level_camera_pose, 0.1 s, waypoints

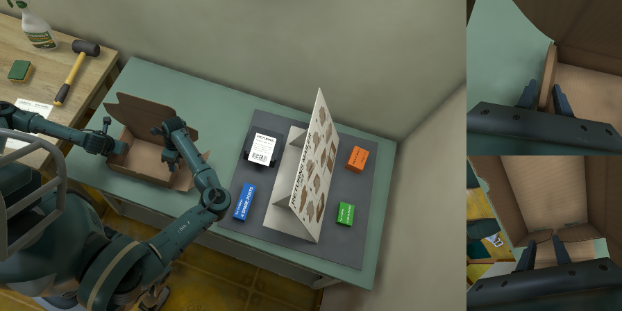R -162 1179 527, -7 98 -21, 33 22 92, 33. L -381 1218 621, 14 90 42, 95 0 -31, 34. Base. Camera 1262, 4 90 43, 100 -5 0
R459795382493598479533522592033 L405804405514590542595500469034 B500500500

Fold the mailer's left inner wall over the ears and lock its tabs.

R460796381493598480533521592033 L404807405513590542595501469029
